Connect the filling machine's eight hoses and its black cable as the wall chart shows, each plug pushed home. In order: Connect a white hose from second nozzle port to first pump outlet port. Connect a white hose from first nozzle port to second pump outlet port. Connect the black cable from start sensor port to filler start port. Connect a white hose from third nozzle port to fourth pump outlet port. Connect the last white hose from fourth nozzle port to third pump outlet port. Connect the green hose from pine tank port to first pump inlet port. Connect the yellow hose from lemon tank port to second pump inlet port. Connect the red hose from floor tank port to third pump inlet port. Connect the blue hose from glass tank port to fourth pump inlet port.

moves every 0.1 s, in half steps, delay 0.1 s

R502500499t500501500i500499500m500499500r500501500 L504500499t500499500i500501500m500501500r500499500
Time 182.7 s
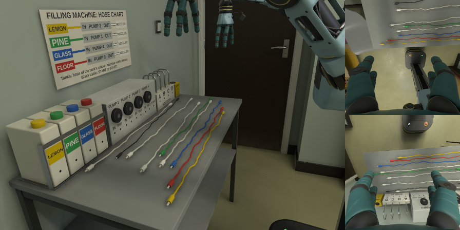C522 R562532555500600500454500411112t519434631i519566631m481566631r481434631e637492556 L507509440500600500546500589112t519566631i519434631m481434631r481566631e563483396

R504514499t500512500i500488500m500488500r500512500 L504514499t500488500i500512500m500512500r500488500
R504538499 L502538499e487516477
R504544499t500511500i500489500m500489500r500511500 L502544499t500489500i500511500m500511500r500489500e486520473
R502530499t500510499i500490499m500490499r500510499 Lt500489500i500511500m500511500r500489500
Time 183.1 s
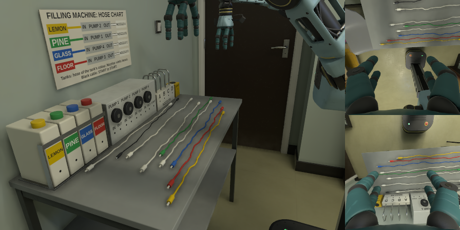C522 R562537555500600500454500411093t519446631i519555632m481555632r481445632e638493557 L508514440500600500546500589093t519554631i519445631m481445631r481555631e562485393

Rt500511500i500490500m500490500r500510500 Lt500489500i500511500m500511500r500489500
Rt500511500i500489500m500489500r500511500 Lt500489500i500511500m500511500r500489500
Rt500512500i500489500m500489500r500511500 Lt500489500i500511500m500511500r500489500
Rt500512500i500489500m500489500r500511500 Lt500489500i500511500m500511500r500489500
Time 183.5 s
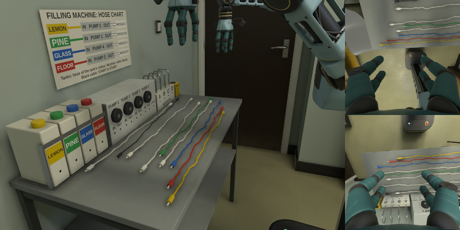C522 R562538555500600500454500411069t519459631i519543631m481543631r481457631e638493557 L508515440500600500546500589069t519542631i519457631m481457631r481544631e562486392

Rt500512500i500489500m500489500r500511500 Lt500489500i500511500m500511500r500489500
Rt500512500i500489500m500489500r500511500 Lt500488500i500511500m500511500r500489500
R504498499t500512500i500488500m500488500r500512500 L504500499t500488500i500512500m500512500r500488500
Rt500512500i500488500m500488500r500512500 L506500498t500487500i500512500m500512500r500488500
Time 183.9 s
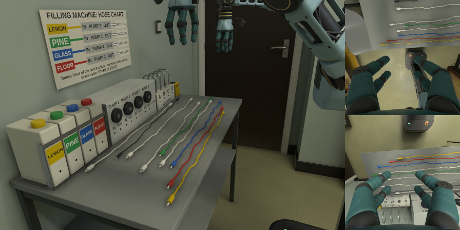C522 R562538555500600500454500411042t519473631i519531632m481531632r481469632e638493557 L507515440500600500546500589043t519528632i519469632m481469632r481531632e562486392

Rt500506500i500487500m500487500r500513500 Lt500494499i500513499m500513499r500487499
Rt500505500i500494500m500494500r500506500 Lt500495499i500506499m500506499r500494499
Rt500501499i500497499m500497499r500503499 Lt500499499i500503499m500503499r500497499
Rt500508498i500490497m500490497r500510497 Lt500491498i500511497m500511497r500489497
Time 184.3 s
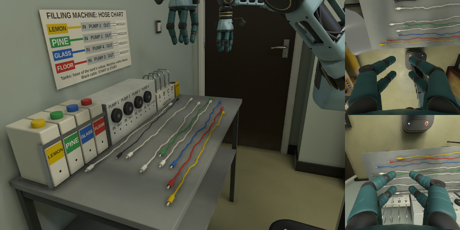C522 R562538555500600500454500411024t519481631i519521631m481521631r481479631e638493557 L508515440500600500546500589025t519520631i519479631m481479631r481521631e562486392

R502498499t500501500i500497500m500497500r500503500 L502498499t500499500i500503500m500503500r500497500
R502490499e497492499 L502490499t500489497i500518494m500518494r500482494e497492503
R504476499t500497501i500502501m500502501r500498501e497478499 L504476499t500503501i500498501m500498501r500502501e497478503
R504460499e497462499 L504460499e497462503
